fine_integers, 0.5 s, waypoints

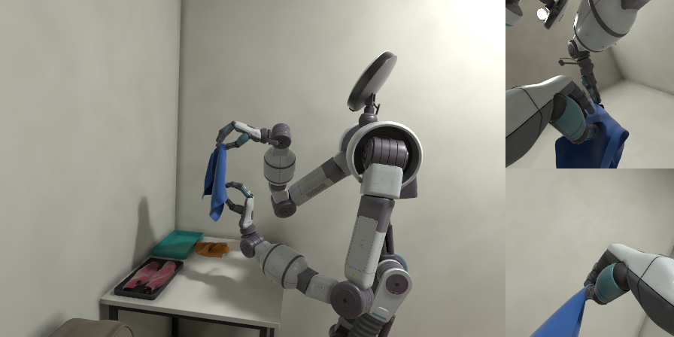R 622 35 589, 77 11 -63, 63 9 77, 0, tips 20 49 152, 28 65 155, 6 64 154. L 587 34 404, 85 -4 53, 53 -3 -85, 25, tips 22 -33 153, 30 -79 155, 6 -79 154. Base. Camera 266 1400 704, 16 -98 -14, -98 -17 6
62222,3453,58942,15883,18262,8651,0,1989,4920,15247,2751,6495,15461,574,6414,15424,58661,3441,40369,-7785,8157,-14732,2516,2151,-3340,15304,2973,-7878,15469,576,-7916,15437,0,0,0

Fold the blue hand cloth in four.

62221,3449,58939,15886,18260,8651,0,2434,6980,14425,2855,4897,14806,622,5723,15096,58857,3312,39899,-7786,8153,-14736,1112,2166,-4099,15306,2972,-7230,15467,578,-7092,15439,-3,12,1
